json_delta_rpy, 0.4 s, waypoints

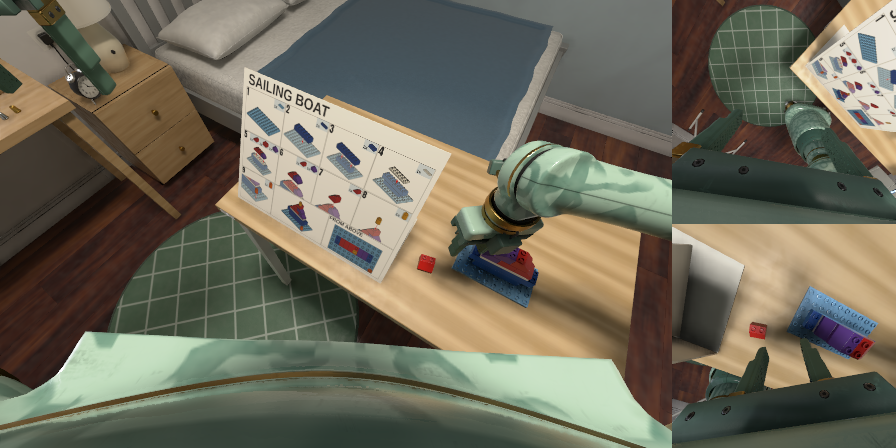R 343 -255 103, 0 0 -100, 15 -99 0, 45. L 415 329 379, 0 0 -100, 0 -100 0, 110. Base. Camera 139 -21 560, 47 4 -88, 5 -100 -2

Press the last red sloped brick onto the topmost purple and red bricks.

{"right": {"position": {"x": -1.9, "y": 47.2, "z": -50.9}, "rotation": {"roll": -0.1, "pitch": -0.2, "yaw": -24.9}}, "left": {"position": {"x": 0.1, "y": 0.0, "z": -0.1}}, "base": {"forward": 0.0, "left": 0.1, "turn_left": 0.0}}
